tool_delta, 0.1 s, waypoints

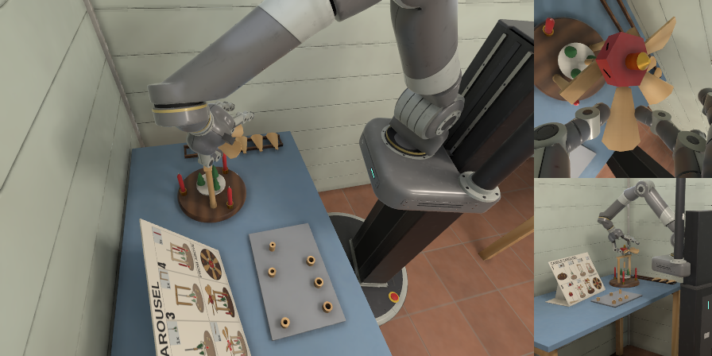R -88 496 540, 15 82 55, 43 -56 71, 30, tips 0 -28 176, 30 100 174, 0 25 178, -30 102 174. Base. Camera 774, 5 76 65, 100 -6 0

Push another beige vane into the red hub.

R502510507502514483485t500506498i500500499m500493498r500500500 B500500500
